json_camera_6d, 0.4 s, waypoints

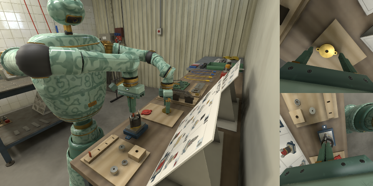R -34 75 628, 5 92 38, -83 -18 53, 2. L 157 82 819, 5 92 38, -5 38 -92, 85. Base. Camera 433, -5 -92 -38
{"right": {"position": [-0.034, 0.075, 0.628], "rotation": [-0.560, 0.340, -0.756, -0.827, -0.179, 0.532], "gripper": 0.002}, "left": {"position": [0.157, 0.082, 0.819], "rotation": [0.997, -0.028, -0.071, -0.055, 0.383, -0.922], "gripper": 0.085}, "base": [0.000, 0.000, 0.000]}

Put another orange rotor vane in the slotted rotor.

{"right": {"position": [-0.032, 0.084, 0.631], "rotation": [-0.560, 0.340, -0.755, -0.827, -0.174, 0.535], "gripper": 0.000}, "left": {"position": [0.158, 0.083, 0.819], "rotation": [0.996, -0.019, -0.083, -0.069, 0.388, -0.919], "gripper": 0.085}, "base": [0.000, 0.001, 0.000]}
